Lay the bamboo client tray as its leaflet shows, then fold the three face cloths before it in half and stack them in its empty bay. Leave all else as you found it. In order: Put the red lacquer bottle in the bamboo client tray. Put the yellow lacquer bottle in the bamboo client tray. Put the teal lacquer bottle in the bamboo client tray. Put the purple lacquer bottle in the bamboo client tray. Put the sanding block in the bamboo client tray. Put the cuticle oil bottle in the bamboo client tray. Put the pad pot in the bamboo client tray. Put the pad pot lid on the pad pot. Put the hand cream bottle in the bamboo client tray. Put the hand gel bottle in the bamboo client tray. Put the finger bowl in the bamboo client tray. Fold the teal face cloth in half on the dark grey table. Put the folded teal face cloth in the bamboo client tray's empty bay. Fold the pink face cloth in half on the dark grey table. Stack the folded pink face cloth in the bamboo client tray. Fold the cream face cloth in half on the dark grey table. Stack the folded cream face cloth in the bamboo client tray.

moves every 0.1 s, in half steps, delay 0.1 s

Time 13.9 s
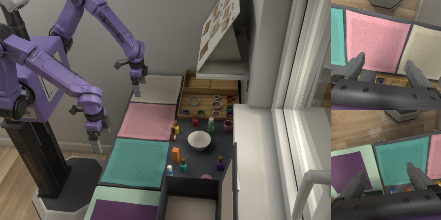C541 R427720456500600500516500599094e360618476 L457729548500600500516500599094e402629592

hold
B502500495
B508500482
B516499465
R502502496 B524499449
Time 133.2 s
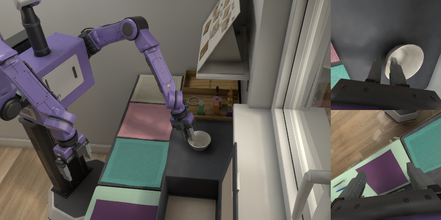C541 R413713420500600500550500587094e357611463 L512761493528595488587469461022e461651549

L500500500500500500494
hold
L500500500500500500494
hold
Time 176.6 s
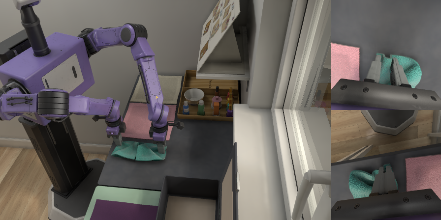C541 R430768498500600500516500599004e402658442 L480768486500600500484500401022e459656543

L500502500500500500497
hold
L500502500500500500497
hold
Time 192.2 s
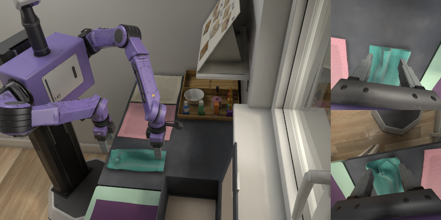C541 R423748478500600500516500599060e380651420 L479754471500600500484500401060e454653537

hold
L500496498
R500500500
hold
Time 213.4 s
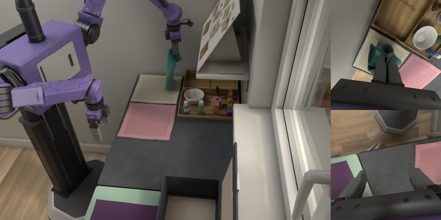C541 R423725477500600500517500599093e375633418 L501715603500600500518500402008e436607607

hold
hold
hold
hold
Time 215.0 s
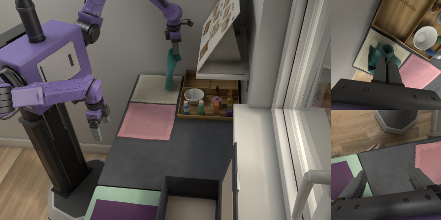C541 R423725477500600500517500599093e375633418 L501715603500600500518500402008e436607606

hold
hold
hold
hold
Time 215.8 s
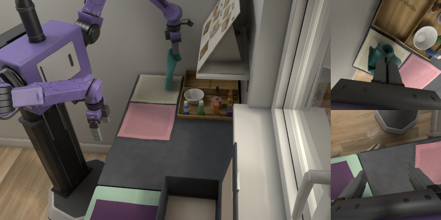C541 R423725477500600500517500599093e375633418 L501716603500600500518500402008e436607606

hold
hold
hold
hold
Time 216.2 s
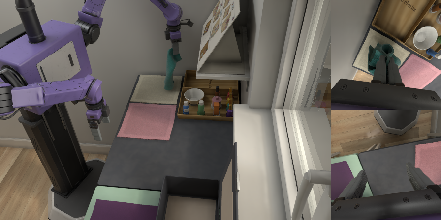C541 R423725477500600500517500599093e375633418 L501715603500600500518500402008e436607606

hold
hold
hold
hold
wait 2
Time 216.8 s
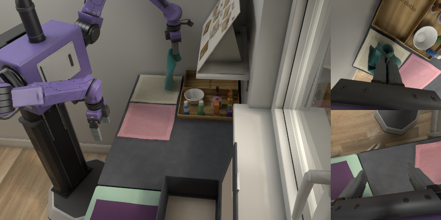C541 R423725477500600500517500599093e375633418 L501715603500600500518500402008e436607606

hold
hold
hold
L504504500500500494500
L510506500501502488500
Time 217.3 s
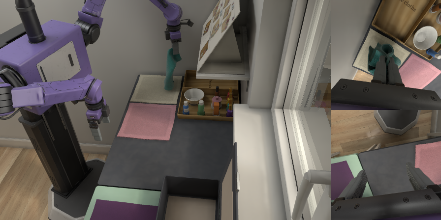C541 R423725477500600500517500599093e375633418 L501716603501600500518500402008e436607606

L518510501503502480500e496494490
L522514499503502474500e497492486
L524516499503504470500e499492484
L526516499504504468500
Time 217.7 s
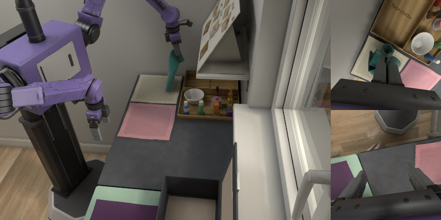C541 R423725477500600500517500599093e375633418 L504718603513599502516499401008e436606605

L526514501504504468500
L526516501504504468500
L526516499504506468500
L528516499505506470500
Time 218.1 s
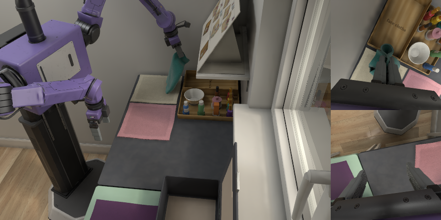C541 R423725477500600500517500599093e375632418 L509721603532595503513499401008e436605602

L530518499505506470500
L532518500504506468500
L532522498502506468500e543516440
L536522498502508468500e552526422
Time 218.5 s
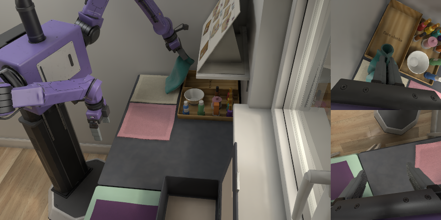C541 R423725476500600500517500599093e375632418 L515724603550587504509499400008e441606595

L540528496501508470500e562540413
L544532494501510470500e568554415
L552538493501512470500e572572419
L556544493501514470500e574588424
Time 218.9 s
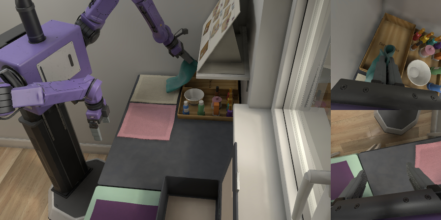C541 R423724476500600500517500599093e375633418 L522730602565576502504499400008e451612581

L560548493499514470500e570602427
L563548491499514472500e561612435
L565548489499514474500e551618442
L567548489499514480500e538612450
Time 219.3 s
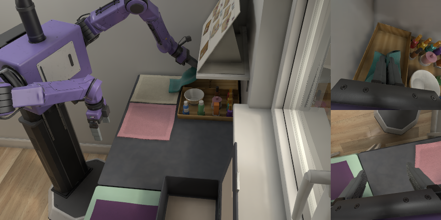C541 R423725477500600500517500599093e375632418 L533738601577564496495499400008e464629568

L567544489501512486500e529594475
L563538491500510492500e522570499
L552530493500508496500
L538520496500506498500
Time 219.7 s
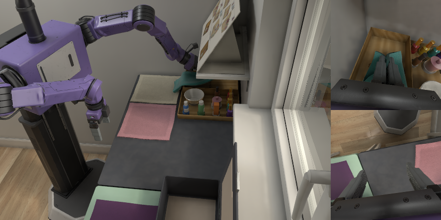C541 R423725476500600500517500599093e375633418 L544746599581558490488500401008e470647563

L522510497
hold
hold
L500500500
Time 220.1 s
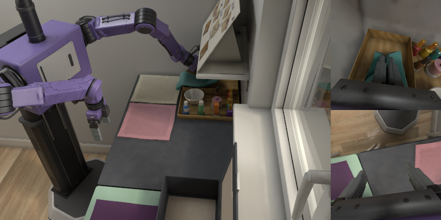C541 R423725476500600500517500599093e375632418 L548749598581557488486500401008e471651564

hold
hold
hold
L500498500500502500500
hold
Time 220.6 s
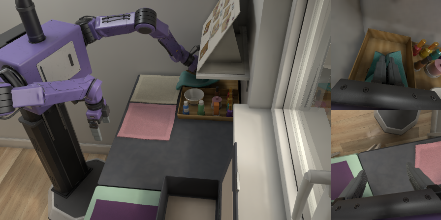C541 R423725477500600500517500599093e375632418 L548749598581557488486500401008e471651564

hold
L500500500
hold
L504502500
L520508497500502502500
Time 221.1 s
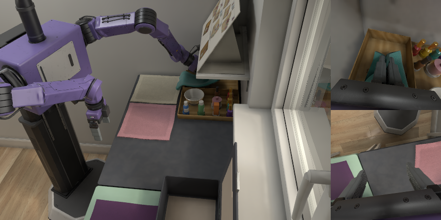C541 R423725477500600500517500599093e375632418 L548749598581557488485500401008e471651565

L538516494500502504500
L555522491502502506500
L563526489502502506500
L563528489502502508500
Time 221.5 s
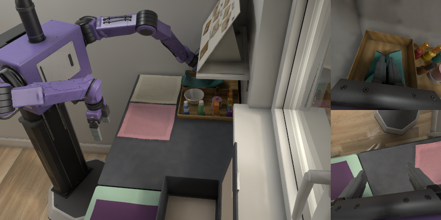C541 R423725477500600500517500599093e375632418 L556752597579559487484500401008e472654566

L557528491502502510500
L550526492502502510500
L546524492501502512500e504532534
L544524492503502514500e504534536
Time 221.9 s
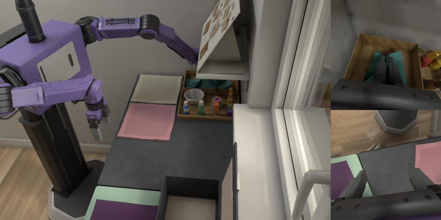C541 R423725476500600500517500599093e375632418 L566757596576564487483499401008e474661571

L542524492503500514500
L538520494503498512500
L530518495502498510500
L516510499502500506500
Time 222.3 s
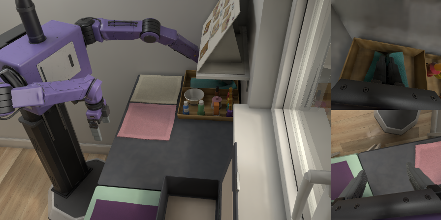C541 R423725477500600500517500599093e375633418 L574761594570571488484500401008e474669577

hold
L500500500
hold
hold
L500504498496500502500
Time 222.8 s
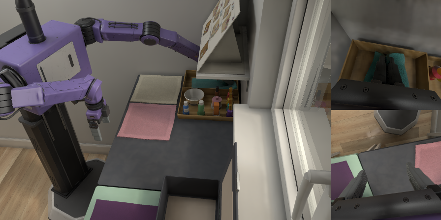C541 R423725476500600500517500599093e375633418 L575762594569572489484500401008e474672577

L498506500492500504500
L496508502490500504500
L496508502490502504500
hold
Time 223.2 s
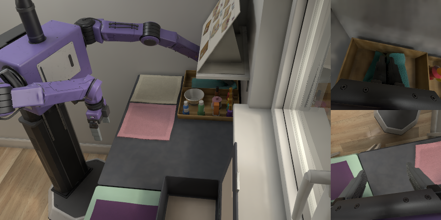C541 R423725476500600500517500599093e375633418 L575763594567572486484495401008e474673578

L498504500
hold
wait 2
L500502500500500500540
L500502500500500500540
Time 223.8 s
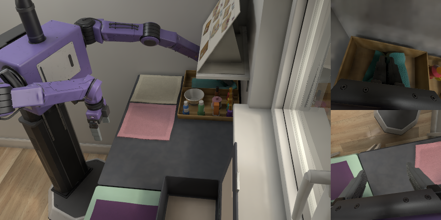C541 R423725476500600500517500599093e375633418 L574763594567573484483493402008e474674579

L500502500500500500540
L500500500500500500519
hold
hold
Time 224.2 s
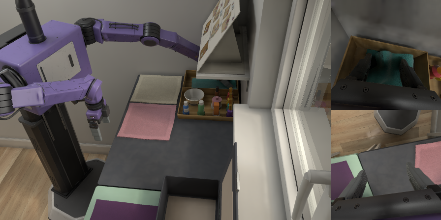C541 R423725476500600500517500599093e375633418 L574764594567572484483493402066e474675579

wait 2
L498494500502500500500
L494484500506500498500
L488474499508500496500
L482468501508500494500
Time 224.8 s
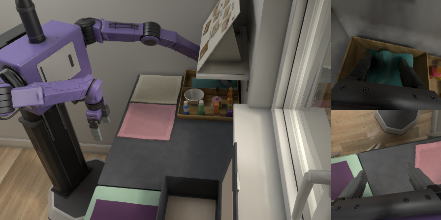C541 R423725477500600500517500599093e375633418 L574763594567573485483495402066e474673579

L474462501506500492500
L462456502504500490500
L452452504501500488500
L448452505499500488500
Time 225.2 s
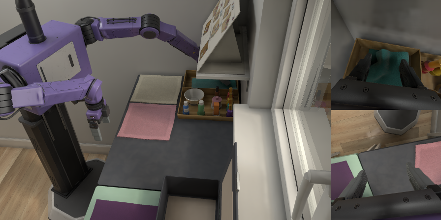C541 R423725476500600500517500599093e375633418 L570756594570570488483500401066e474661576

L452456508498500490500
L462466504498500492500
L476478503
hold
